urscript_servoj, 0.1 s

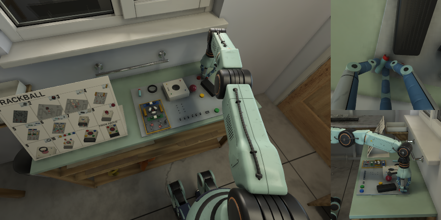R joints 21 73 19 4 78 -97, 636 -252 24, -1 0 -100, 24 97 0, 8, tips 0 -23 147, 6 3 147, -6 3 147. Torso joints 172. Base. Head -17 57. Camera 46 189 698, 52 -16 -84, -30 -95 0
servoj([0.3617, 1.2753, 0.3341, 0.0694, 1.3634, -1.6970])
rq_move(241)
set_thumb([0.000, -0.023, 0.147])
set_index([0.006, 0.003, 0.147])
set_middle([-0.006, 0.003, 0.147])
set_torso([0.172])
set_base([0.000, 0.000, 0.0000])
set_head([-0.3014, 0.9987])

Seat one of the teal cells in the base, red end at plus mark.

servoj([0.3591, 1.2027, 0.4371, 0.0695, 1.3323, -1.6834])
rq_move(255)
set_thumb([0.000, -0.016, 0.144])
set_index([-0.002, -0.002, 0.142])
set_middle([0.004, -0.001, 0.142])
